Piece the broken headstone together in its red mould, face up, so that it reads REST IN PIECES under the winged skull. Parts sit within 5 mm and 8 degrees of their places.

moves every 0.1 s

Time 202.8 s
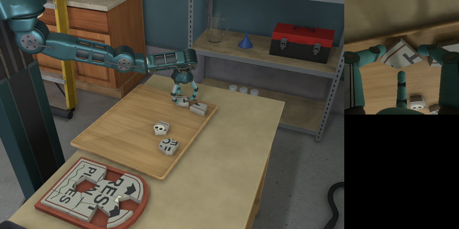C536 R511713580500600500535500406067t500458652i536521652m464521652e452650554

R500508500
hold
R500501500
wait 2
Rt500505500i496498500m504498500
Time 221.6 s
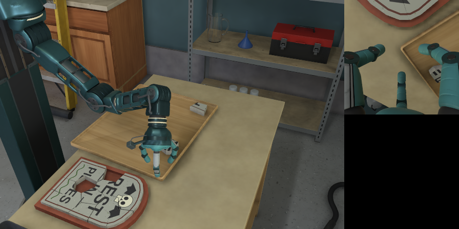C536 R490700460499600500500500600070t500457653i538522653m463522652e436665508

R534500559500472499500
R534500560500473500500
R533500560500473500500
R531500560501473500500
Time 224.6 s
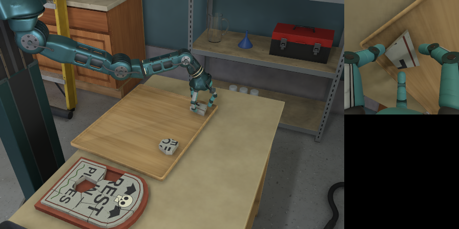C536 R531714565500600500400500502070t500457653i538522653m463522652e448659555

hold
R500501500
hold
hold
Rt500505500i495497499m504498500
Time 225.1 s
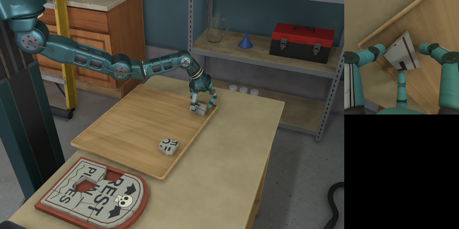C536 R531715565500600500400500502070t500457653i538522653m463522652e448660555

hold
Rt500505500i495497500m504498500
Rt500505500i496498500m504498500
Rt500505500i496498500m504498500
Rt500501500i499500500m501500500
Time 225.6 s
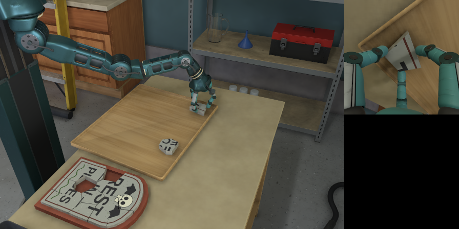C536 R531715565500600500400500502058t500463653i532519653m467519652e448660555

Rt500504499i495497499m505497499
Rt500509497i489494497m510494497
Rt500512496i485491495m515492495
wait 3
R500498500
R500493500e500492500
R500485500e500484500
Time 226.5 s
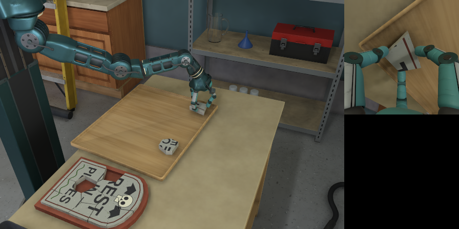C536 R531713565500600500400500502056t500464652i531518652m468518652e448659555

R500478500e500478500
R499473500e500477500
R500470500e500476500
R500474500e500477500
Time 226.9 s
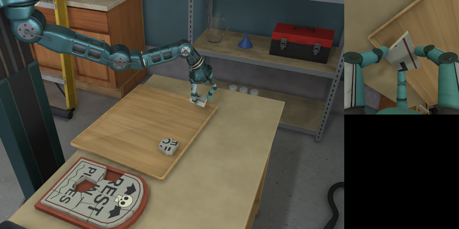C536 R531702565500600500400500502056t500464652i531518652m468518652e448649555

R500477500e500478500
R500479500e500479500
R500480500e500479500
R500480500e500479499
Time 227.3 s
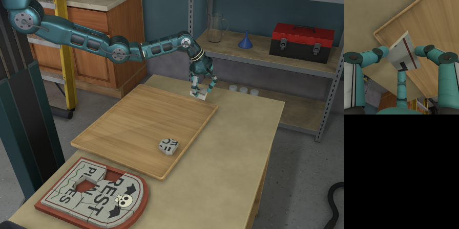C536 R531693565500600500400500502056t500464652i531518652m468518652e448640555

R500479499e500479499
R500479499e500479499
R500482500e500479500
R499489500e500483500
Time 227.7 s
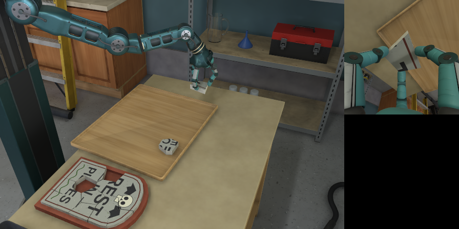C536 R531685565500600500400500502056t500464652i531518652m468518652e448631555

hold
hold
hold
hold
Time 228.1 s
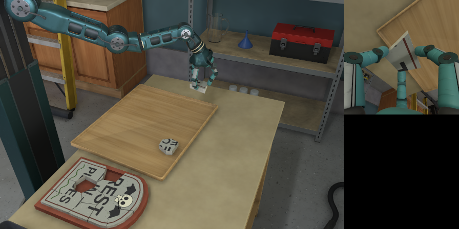C536 R531685565500600500400500502056t500464652i531518652m468518652e448629555

hold
R493498488500508500500
R484499474500518500500
R474500459500529500500
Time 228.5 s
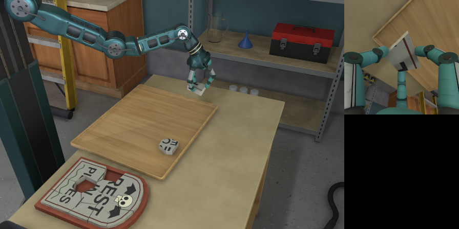C536 R526685558500600500402500519056t500464652i531518652m468518652e445634553

R468500449500537500500
R464500443500542500500
R462500441500544501500
R461500442500545501500
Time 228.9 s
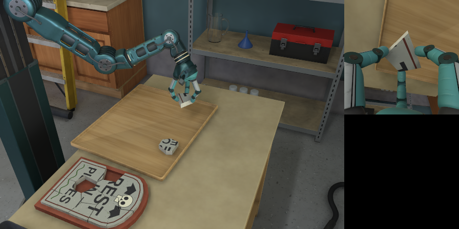C536 R511685535501600501430500571056t500464652i531518652m468518652e437647546

R461500442500546501500
R460500442500547501500
R460500441499548501500
R460501442499548502500
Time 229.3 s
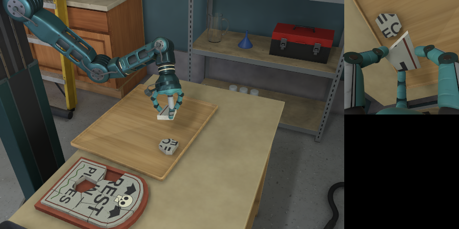C536 R495685511501600500490500600056t500464652i531518652m468518652e432651537

R461503443500548501500
R466515446500543500500
R472529453499536499500
R478538469499527501500
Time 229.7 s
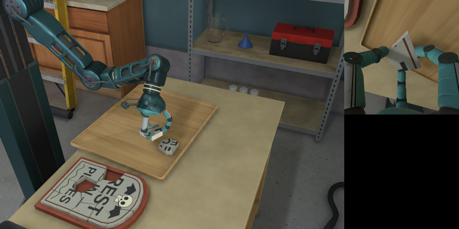C536 R481693490502600499547499588056t500464652i531518652m468518652e428653526

R483540484501518502500
R490536494501510502500
R495529498
R499516500
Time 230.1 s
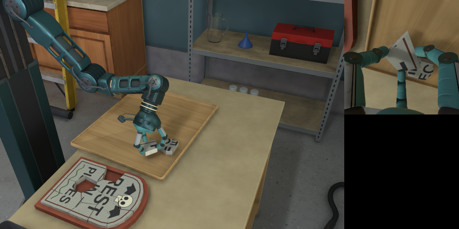C536 R478707487500600500558500582056t500464652i531518652m468518652e426654524

hold
hold
hold
hold
R500501499500502500500
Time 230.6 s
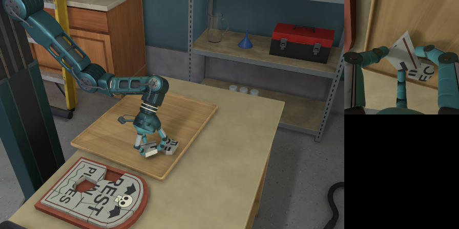C536 R478708487500600500558500582056t500464652i531518652m468518652e426654524

R500503498500503501500
R500504498
R500505499
R500507500
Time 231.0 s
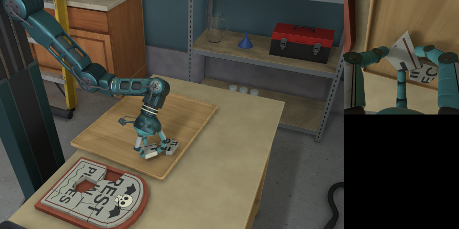C536 R478710487499600500560500580056t500464652i531518652m468518652e427653523

R500508500
R499509500
R500510500
R500509500
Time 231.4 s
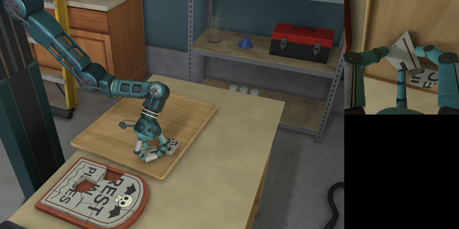C536 R478714487499600500560500580056t500464652i531518652m468518652e427653523

R500506500
hold
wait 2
Rt500505499i493496498m507496498
R500499500t500499500i499500500m501500500
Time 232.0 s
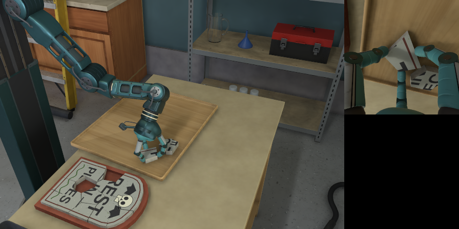C536 R478715487499600500560500580056t500463652i531518652m468518652e427653523

R500498500i501500500m499500500
R500495500500499500500t500499500i501501500m499501500
R500482501500496500500t500498500i502501500m498501500
R500470501500489500500t500498500i502501500m498501500
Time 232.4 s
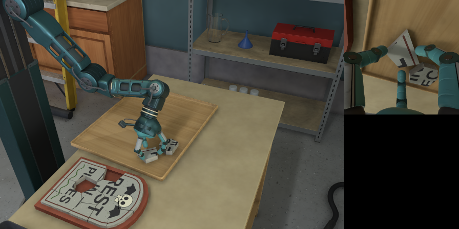C536 R478710487500600500556500583061t500461652i533519652m466520652e426654524

R500471501500474500500t500496500i504502500m497502500
R499480501500459499500
R498489501500451500500
R498494501500449500500
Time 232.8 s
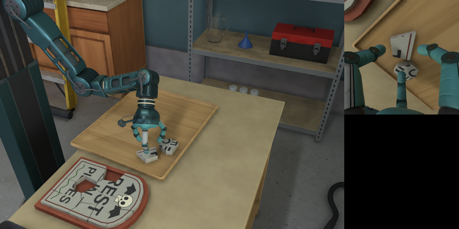C536 R478702487500600500501500600067t500458652i536521652m464521652e419660526

R499499500500449500500
R499503500500450500500
R499506501500455500500
R499508500500462499500
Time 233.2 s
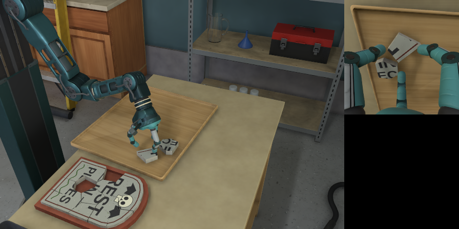C536 R477704488499600500438499578068t500458652i536521652m463521652e410665527

R499511500500473499500
R499512500500482500500
R499508500500491500500
hold
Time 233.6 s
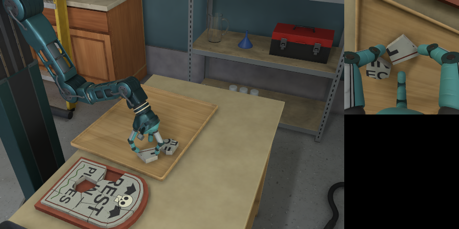C536 R477707487500600500421500562068t500458652i536521652m463521652e406667527

R500500500
hold
R500501500
R500506500
R500512500500499500500
R499514500
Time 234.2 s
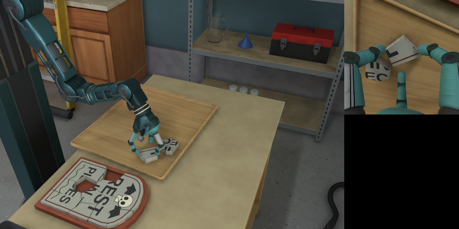C536 R477710487500600500421500562068t500458652i536521652m463521652e406667527

R499513500
R500511500
R501508500
hold
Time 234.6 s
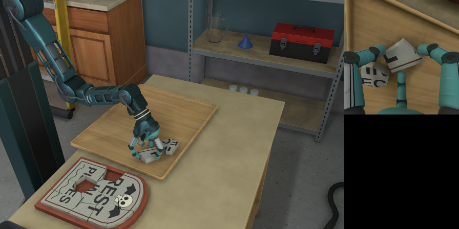C536 R477714487500600500421500561068t500458652i536521652m463521652e405668527

R500501500
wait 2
Rt500503500i498499500m502499500
Rt500505500i496498500m504498500
hold
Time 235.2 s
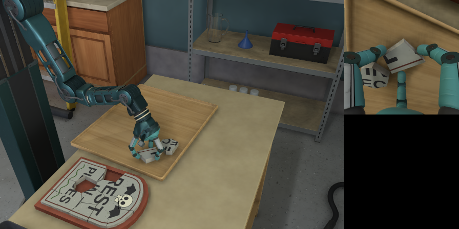C536 R477715487500600500421500561064t500460652i535520652m465520652e405668527

Rt500505500i496498500m504498500
Rt500505500i496498500m504498500
Rt500502500i496498500m504498500
Rt500502499i497498499
